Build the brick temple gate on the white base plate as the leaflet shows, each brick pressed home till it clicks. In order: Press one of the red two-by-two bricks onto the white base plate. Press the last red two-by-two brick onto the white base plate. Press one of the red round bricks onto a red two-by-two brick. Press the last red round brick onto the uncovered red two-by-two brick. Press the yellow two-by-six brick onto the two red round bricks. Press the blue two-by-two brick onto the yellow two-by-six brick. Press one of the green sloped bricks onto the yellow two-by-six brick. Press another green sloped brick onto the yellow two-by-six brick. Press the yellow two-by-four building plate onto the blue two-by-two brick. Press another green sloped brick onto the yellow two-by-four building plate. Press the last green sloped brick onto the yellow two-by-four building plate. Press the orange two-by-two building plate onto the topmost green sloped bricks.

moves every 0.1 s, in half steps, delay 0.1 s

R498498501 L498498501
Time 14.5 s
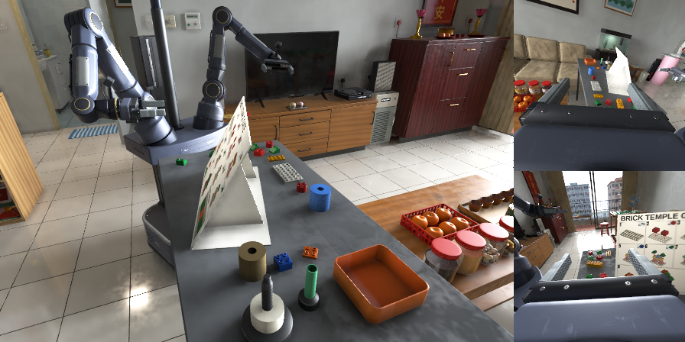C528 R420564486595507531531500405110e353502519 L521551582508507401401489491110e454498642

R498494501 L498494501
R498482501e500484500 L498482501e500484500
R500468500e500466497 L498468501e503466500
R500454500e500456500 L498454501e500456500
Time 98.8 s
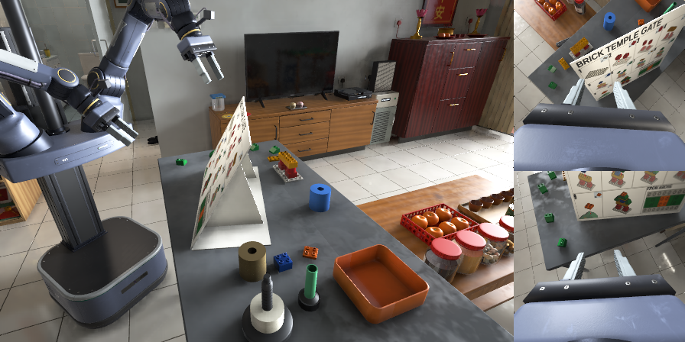C528 R402582455566575507510500401054e312499407 L467541474546586476454500411054e393487552

B527461527
B530457530
B531455531
B534452533
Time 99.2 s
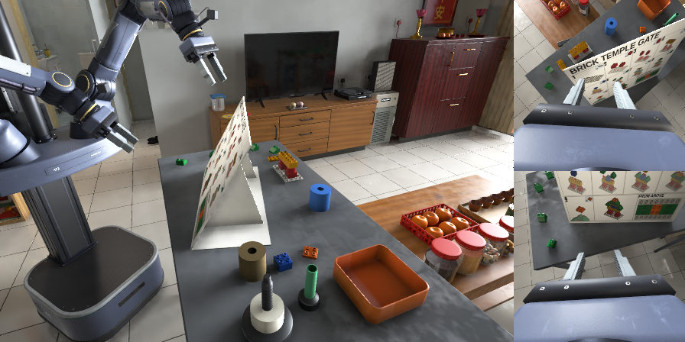C528 R408582442565575512519500402054e322499388 L470541467548586480462500408054e390487539

B535450534
B537447537
B539444539
B540444539
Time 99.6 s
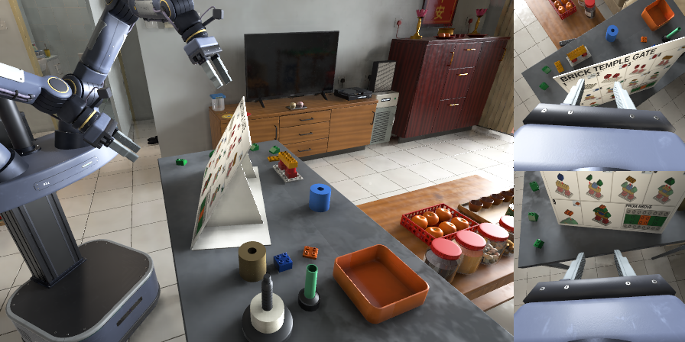C528 R415582429564575518528500404054e336499364 L475541459549586485470500404054e389487521

B541442540
B542442540
B542441541
B543439542
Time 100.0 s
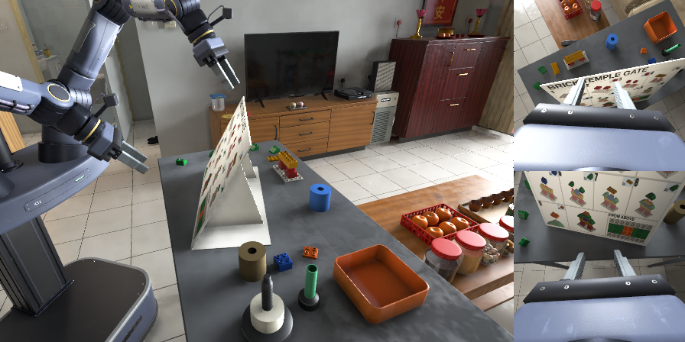C528 R429582410561575527541500409054e357499338 L484541449551586492484500401054e389487501

B543439542
B542441541
B542441542
B543440542
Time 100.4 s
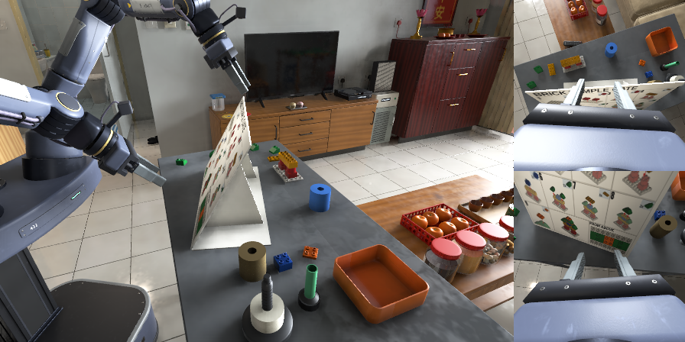C528 R443582395557575534552500415054e380499314 L493541440552586498497500400054e392487480

B541443539
B539444538
B538446537
B537447537
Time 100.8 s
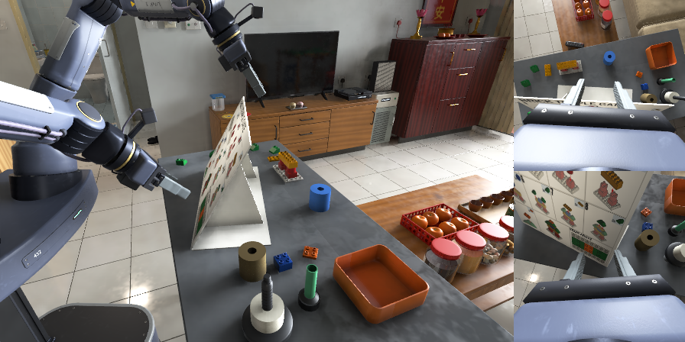C528 R459582382552575541562500421054e406499294 L502541433551586505509500400054e398487460

B536449535
B534452533
B531456531
B528460528
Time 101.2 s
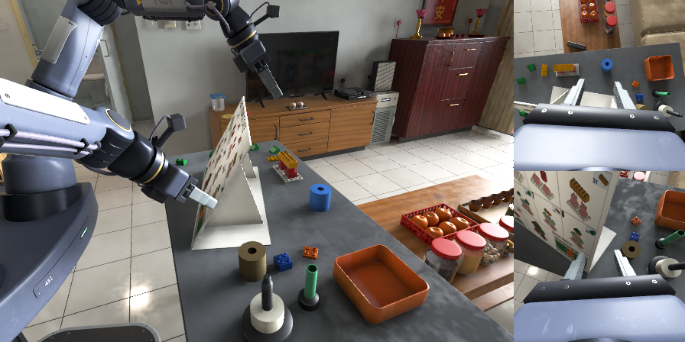C528 R472582373548575546569500428054e431499280 L510541428551586510518500402054e405487444

B526462526
B524465524
B521470521
B518474518
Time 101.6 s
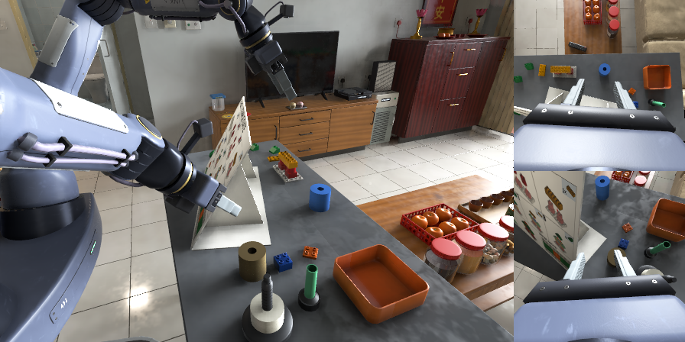C528 R484582367544575550575500434054e450499271 L518541424550586514526500404054e411487432

B515477516
B512481513
B510486509
B507490506
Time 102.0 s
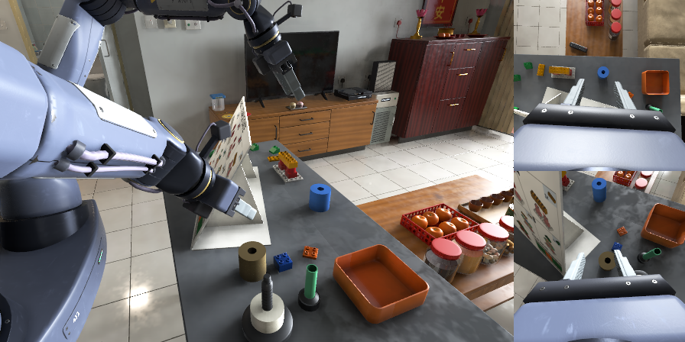C528 R490582364542575552578500437054e462499266 L522541423549586516531500405054e415487425

B503495504
hold
hold
hold
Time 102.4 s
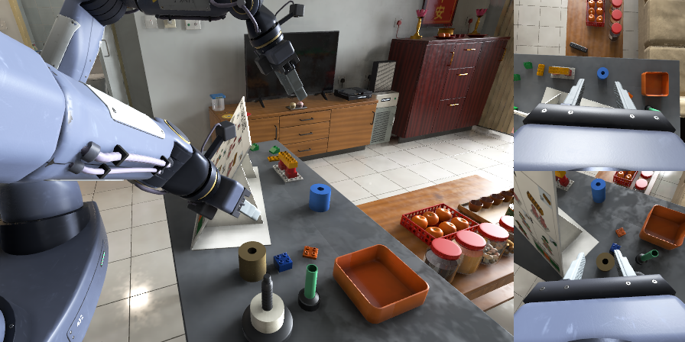C528 R492582363541575552579500438054e466499265 L523541423549586517532500405054e416487423

hold
hold
hold
R521514505498494501500
R544532512495486504500
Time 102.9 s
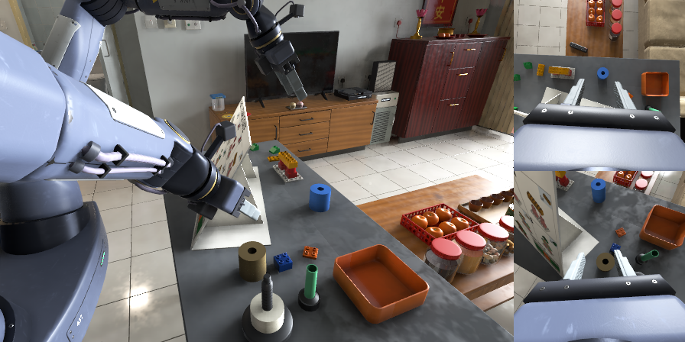C528 R492582363541575552579500438054e466499265 L523541423549586517532500405054e416487423

R566548519494480505500
R578556522492476503500e557574513
R585562521492474503500e563596508
R585562521491474504500e560608510
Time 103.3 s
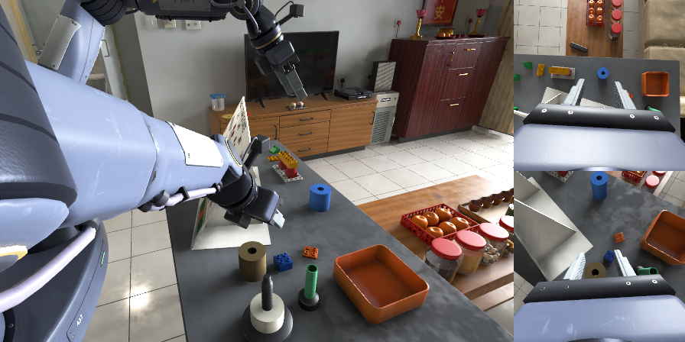C528 R506591367531579553586500450054e475509267 L523541423549586517532500405054e416487423

R584560520490474503500
R577562520491476502500
R554556512496482501500
R532544506497490500500
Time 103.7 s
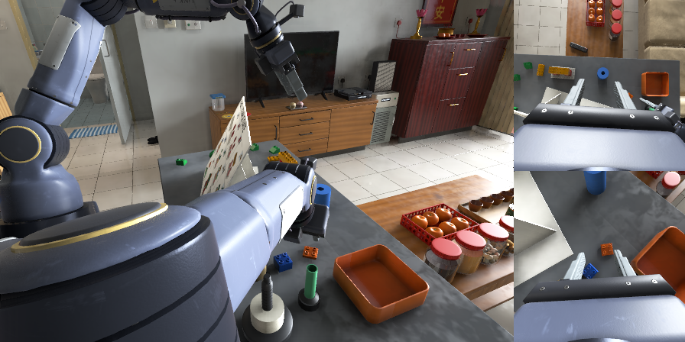C528 R524606372518583552594500467054e486533271 L523541423549586517532500405054e416487423

R514522502499496498500
R503506500499498498500
hold
hold
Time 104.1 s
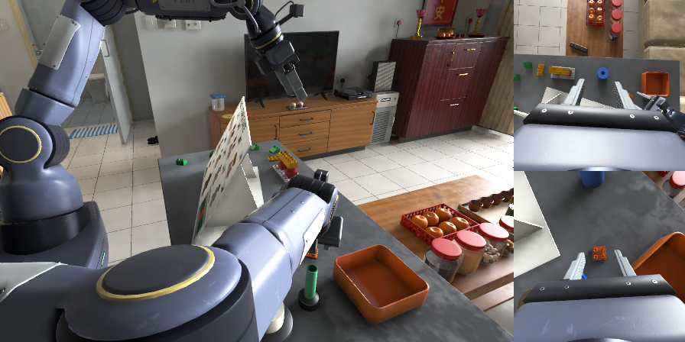C528 R528612373515584552596500472054e488540274 L523541423549586517532500405054e416487423

hold
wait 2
R501514512500502500500
R501532522
R500538520
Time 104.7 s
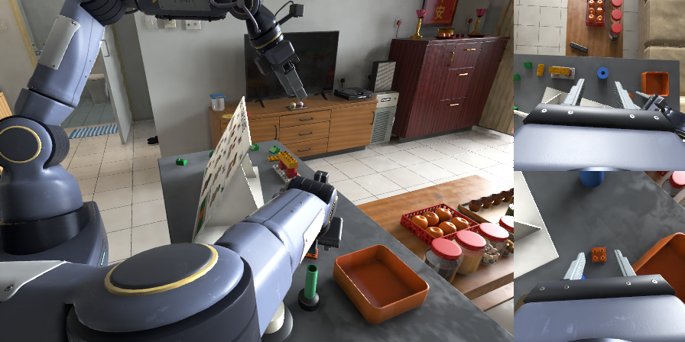C528 R529614375516584552596500471054e489541275 L523541423549586517532500405054e416487423

R501532512
R501518504
hold
hold
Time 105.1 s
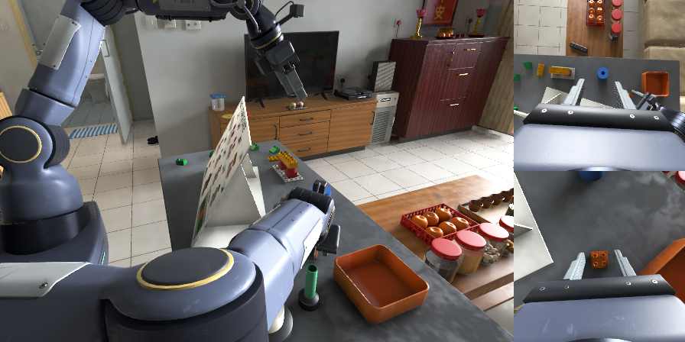C528 R529620377516584552596500471054e490545279 L523541423549586517532500405054e416487423

R499498498501500502460
R499498498501500502460
R499498498500500500460
R497498500500500500460
R497498500500500500466
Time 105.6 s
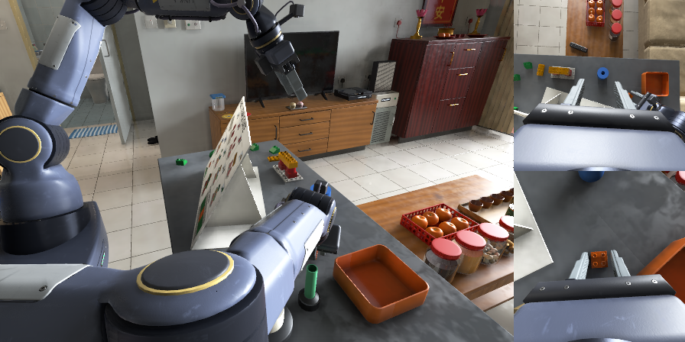C528 R529620377515584552596500471034e490546279 L523541423549586517532500405054e416487423

hold
hold
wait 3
R499474498 L506516481
R504450495 L513536461500498503500
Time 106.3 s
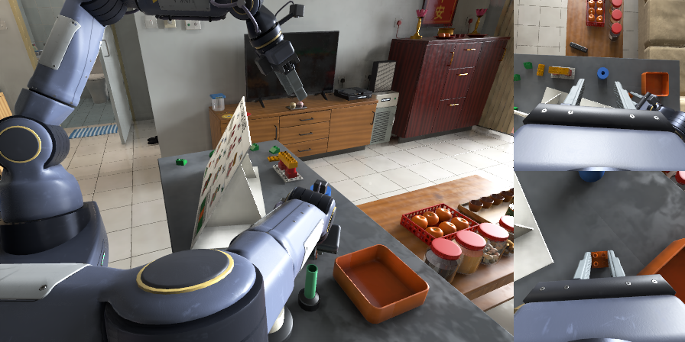C528 R529620377515584552596501471031e490545279 L523541423549586517532500405054e416487423

R521436477 L519554441
R539436462 L523564431500498503500
R552436446 L525570427498498504500
R551448438 L527568428498498504500
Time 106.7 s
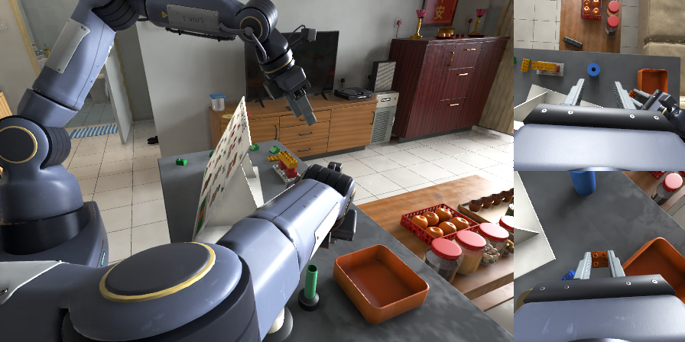C528 R535606372515584552596501471031e488541275 L528554410546587517533501406054e424490420

R543458426 L524568428500498503500
R531468415 L525570427500496503500
R514480408 L525568427
R502492404 L522568429497498502500
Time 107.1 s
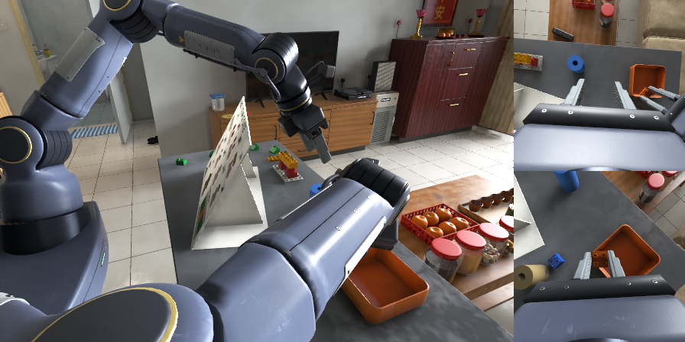C528 R544598354515584552596501471031e486539265 L534570394544588517535501407054e436496413

R496496404 L515570429498498504500
R493500403 L502572432500498503500
R492500404 L479572434500498503500
R492500412 L454568442497498502500
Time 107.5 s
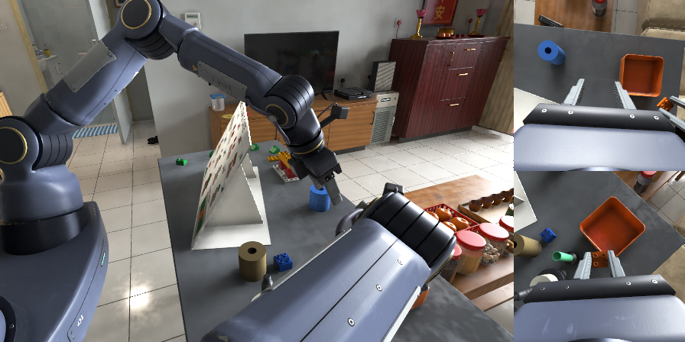C528 R543598333515584552596501471031e480538249 L536586378541590517537501407054e447503404

R493498430 L436562453497498502500
R494500452 L424558461498498504500
R497498475499500498500 L420556469500498503500
L424556474500498503500
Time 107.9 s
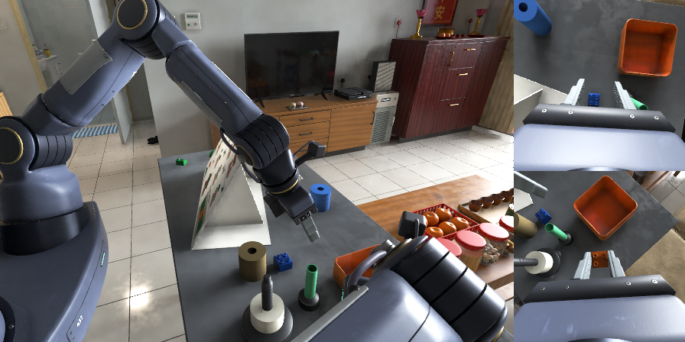C528 R542598320515584553596501471031e474539239 L524598369539591516538500408054e448503399

L442548488
L459538498498500501500
L477520502
hold
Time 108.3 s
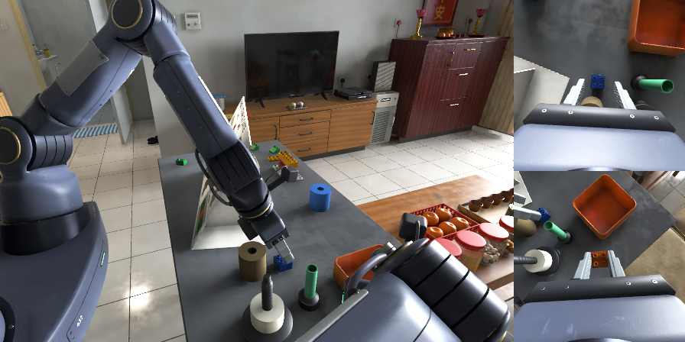C528 R542598319516584552596500471031e473539238 L512609366538591516539500408054e448501395

hold
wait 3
R497498502 L498500504
hold
R497498502
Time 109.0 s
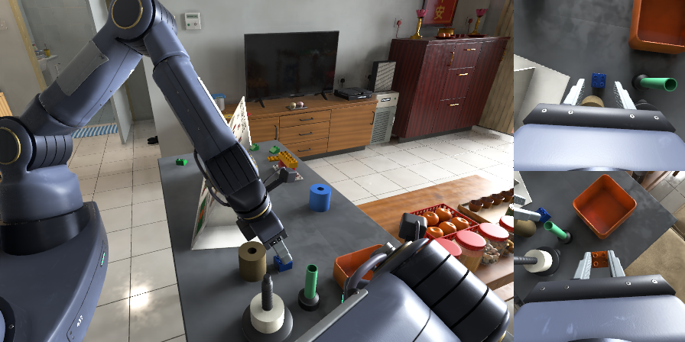C528 R542598319516584552596500471031e473539238 L511610366537591516539500408054e448501395

hold
hold
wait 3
L502512503
L506526505500502500500
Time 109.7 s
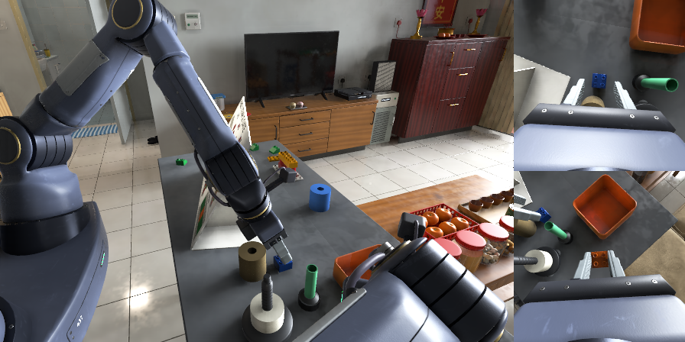C528 R542598319516584552596500471031e473538238 L511610366537591516539500408054e448501395

L506532505
L505526504
L505522504
L504520505
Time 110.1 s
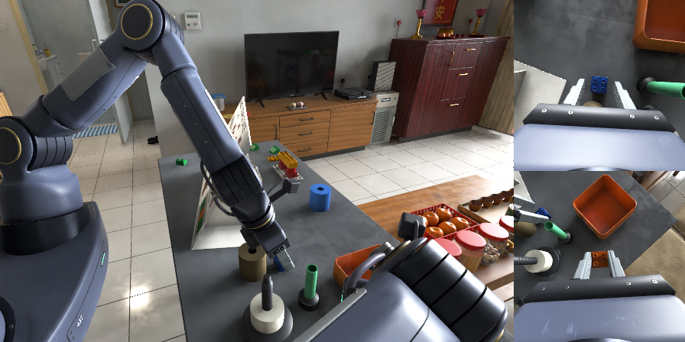C528 R542598319516584552596500471031e473538238 L513617367537591516538500408054e451505394

L500512503
hold
hold
L498500501499500498460
L498500501499500498460
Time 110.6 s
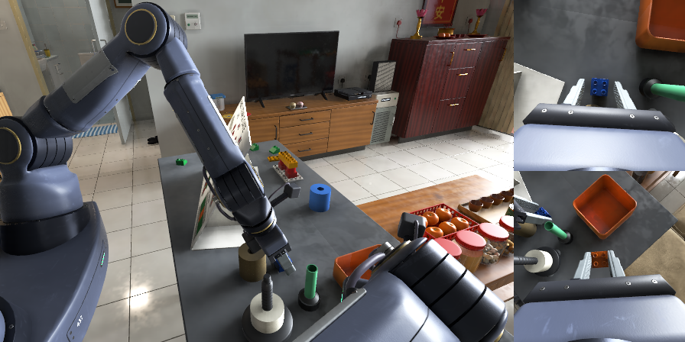C528 R542598319516584552596500471031e473538238 L513619367537591516538500408054e453507394

L498498501500500500460
L498498501500500500460
L498498501500500500468
hold
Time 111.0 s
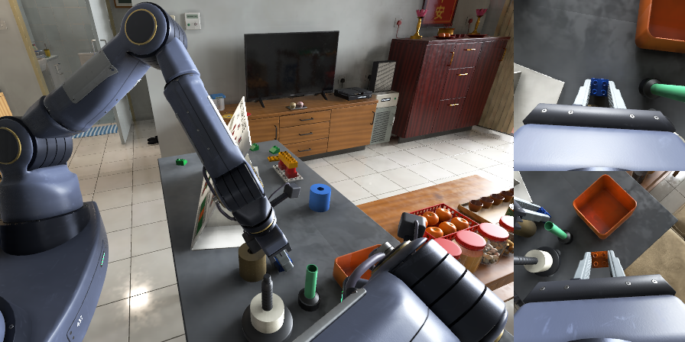C528 R542598319516584552596500471031e473538238 L513619367538591516538500408031e453507394

hold
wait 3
R487474499500508500500 L499474498
R478450497500518500500 L502448493
R464436492500528500500 L500424483502502499500
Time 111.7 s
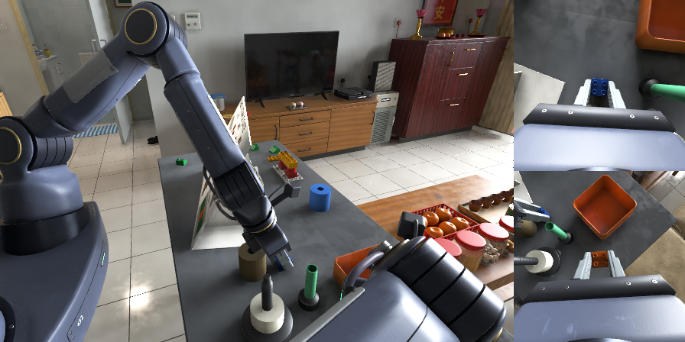C528 R542596319517584552595500469031e472537237 L514617367538591516538500408030e452506394

R456436488500532500500 L494418472500504497500
R452434486500536500500 L481424454501506494500
R454440489500534500500 L464442442504508492500
R461452491500528500500 L444456447504510489500
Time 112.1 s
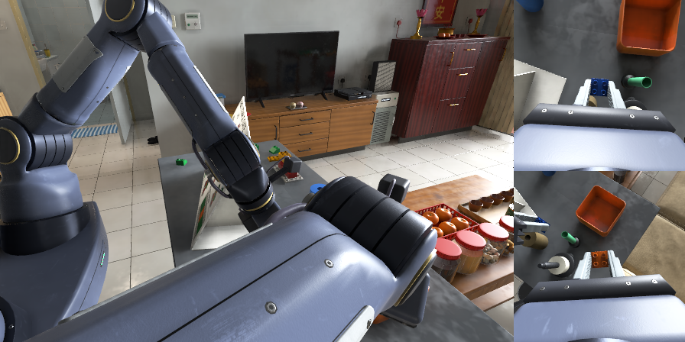C528 R533582316529584546585500447031e461519234 L512601360540590515536500407030e445498394

R471464494500520500500 L423464463503512488500
R486482498500510500500 L417470492504510489500
L417474512503508490500
R498498501 L431480518502508493500
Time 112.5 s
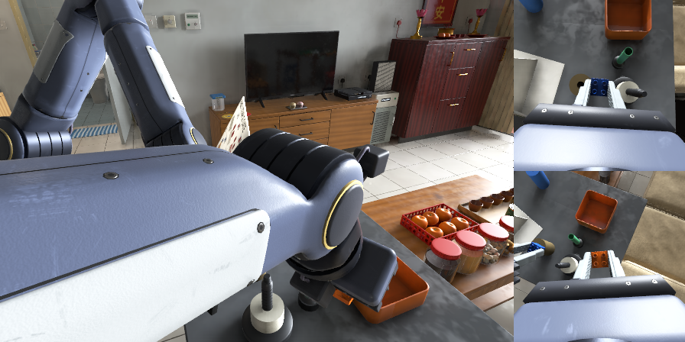C528 R527575314536584541576500435031e453508235 L497593352549586515528500404030e435488390

L450486517502506496500
L476494511
L491498504
hold
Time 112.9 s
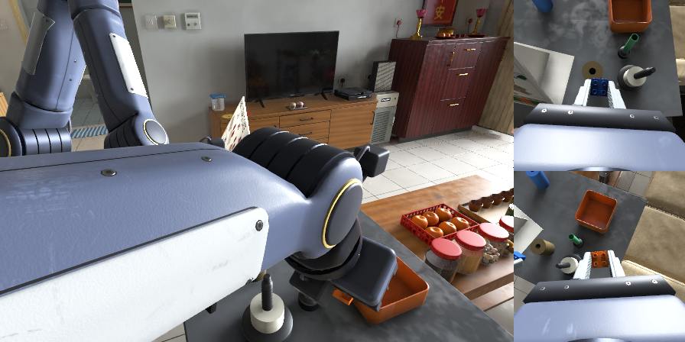C528 R527575314536584541576500434031e453508235 L487590355553584513524500403030e427483392

hold
hold
B499502498
B496505495
L497498502499500498500 B493509492
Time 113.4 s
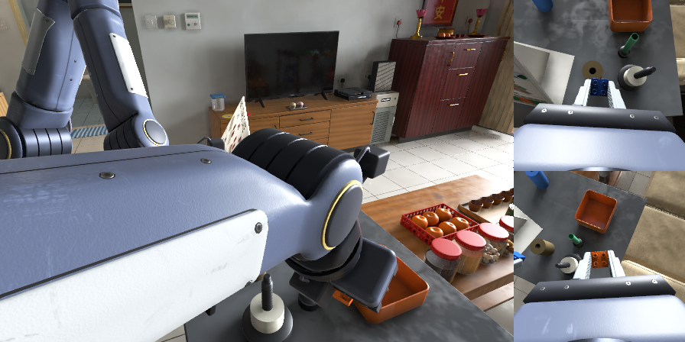C528 R527575314536584541575500434031e453508235 L486590355553584513524501403030e427483392

B490512489
B487516485
B484520482
B481524478
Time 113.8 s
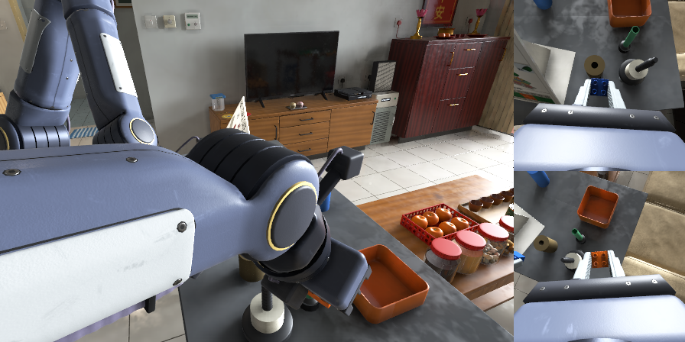C528 R520575313538584540573500431031e444508236 L481590356553584511520500402030e423483395

B478527475
B476530472
B474534469
B471537466
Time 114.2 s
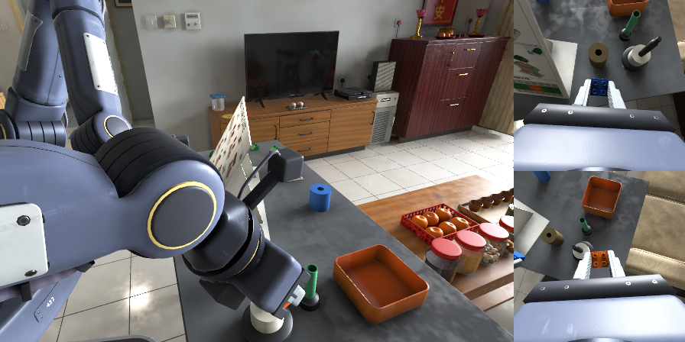C528 R506575312541584537567500426031e426508241 L471590358554584507512500401030e417483401

B469539464
B468541462
L500500500 B466545460
B464548457
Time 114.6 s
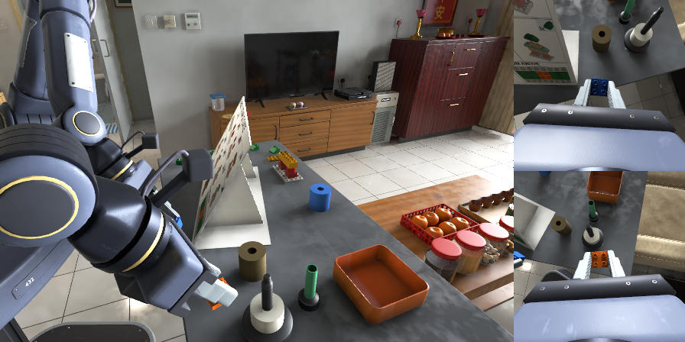C528 R486575312544584532558500419031e399508251 L456590362555584501501500400030e407483410

B463549455
B461551453
B459554452
B459554451
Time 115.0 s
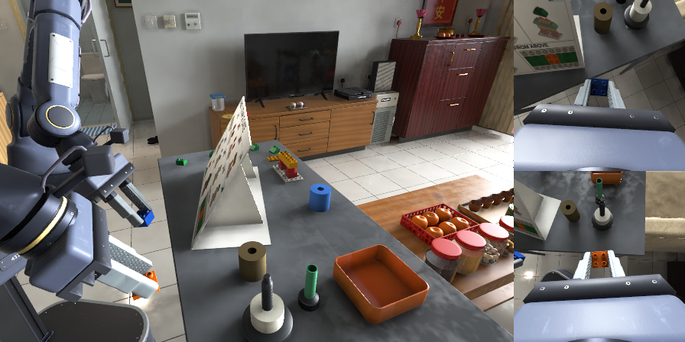C528 R461575316548584525546500411031e367508267 L439590369554584493487500401030e398483424

B458556449
B457558448
B455560446
B456558447
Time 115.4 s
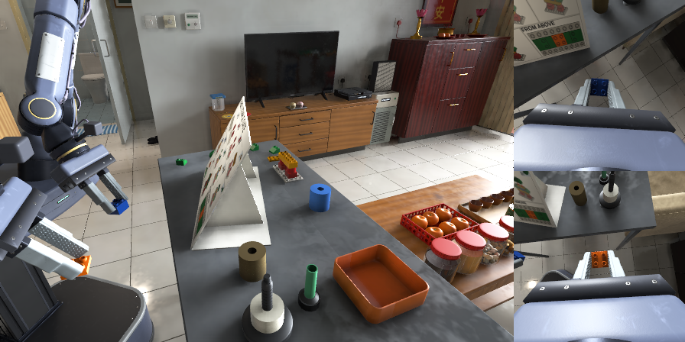C528 R434575325552584517532500405031e334508290 L420590381552584485472500404030e389483441

B455559446
B455561445
B455561446
B455560446
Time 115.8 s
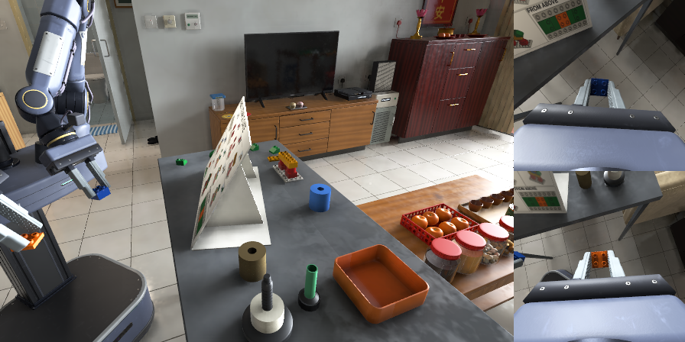C528 R408575337554584509516500401031e304508320 L404590395549584476456500410030e382483459

B456559447
B456559447
B457558448
B458556449
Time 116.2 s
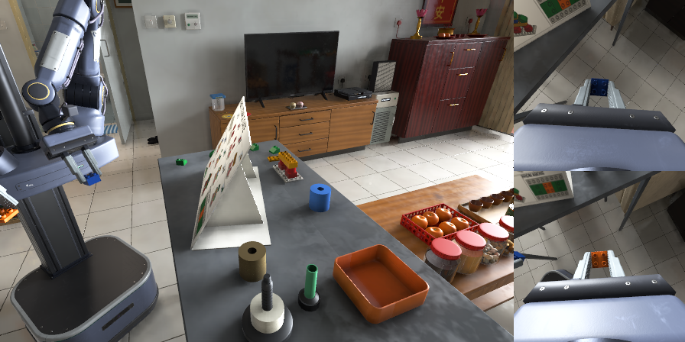C528 R385575354555584500500500400031e279508354 L390590412545584469442500418030e379483479

B460553451
B461551453
B462550454
B463549456
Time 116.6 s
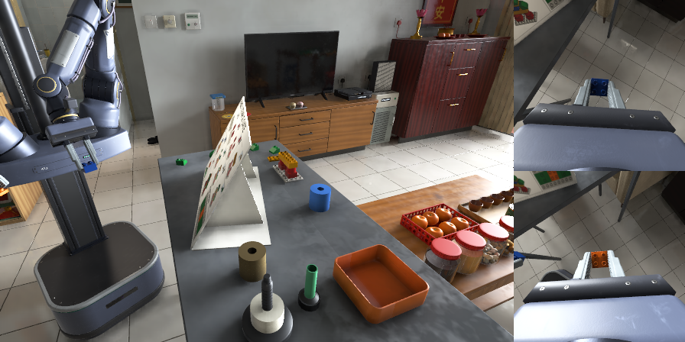C528 R366575373554584492485500401031e261508389 L379590429540584462431500428030e379483497

B465545459
B466544460
R500498503 B468541463
B470538465
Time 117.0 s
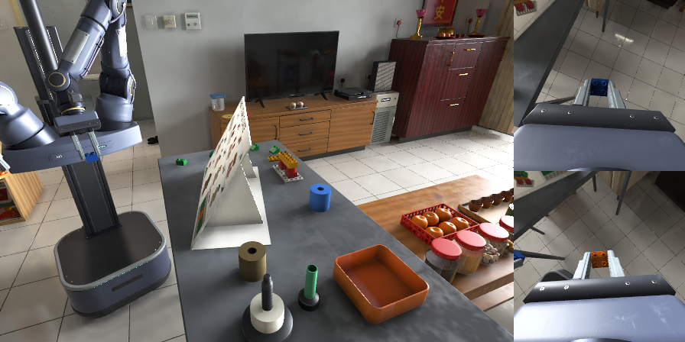C528 R353575391553584485473500404031e250508420 L373590445535584458422500437030e380483513

B473535468
B476531472
B478529474
B480525477
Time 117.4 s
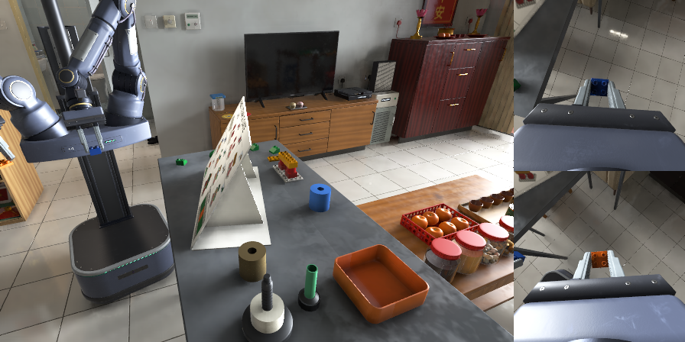C528 R344575405551584480464500407031e245508445 L369590457530584455417500444030e383483525

B483521480
B485518483
B489514487
B492510491
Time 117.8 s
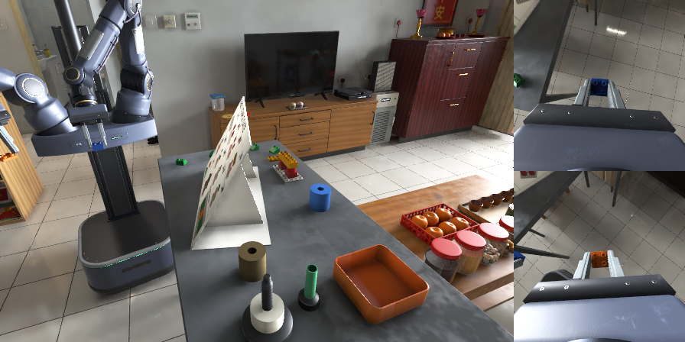C528 R340575414550584477459500409031e242508461 L368590465528584453414500449030e386483532

B495507494
hold
B499503499
B500509499
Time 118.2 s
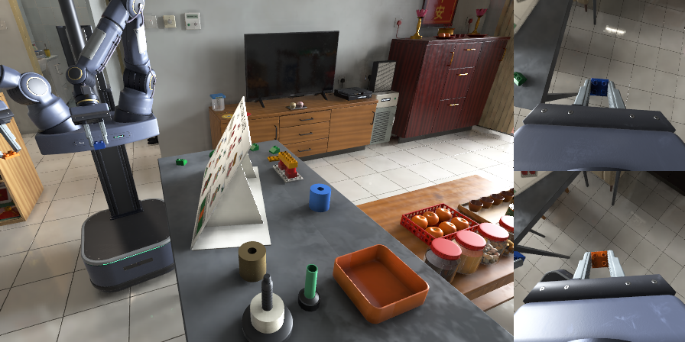C528 R339575417549584476457500410031e242508466 L367590467527584452413500451030e387483534

B501517499
B501525498
B501533498
B502539497
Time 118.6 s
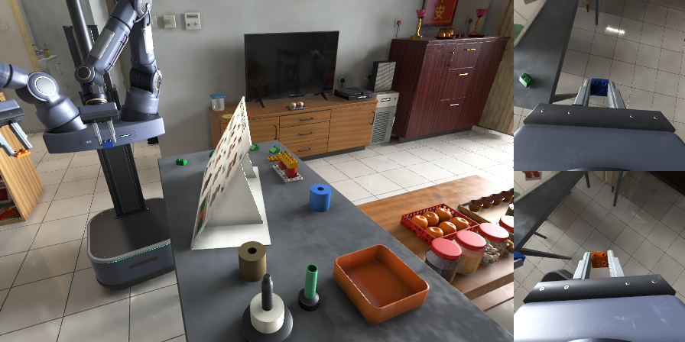C528 R346575420549584476457500410031e248508470 L375590470527584452413500451030e393483537

B502546496
B502552496
B503558496
B503562496
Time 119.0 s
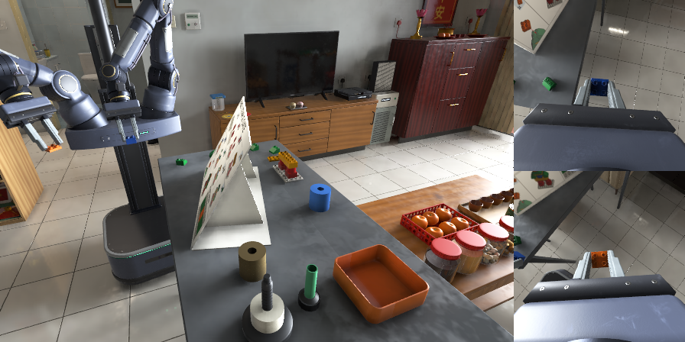C528 R363575429549584476456500410031e264508479 L392590479526584452412500452030e410483545

B503565495
B503568495
B503571495
B503571495
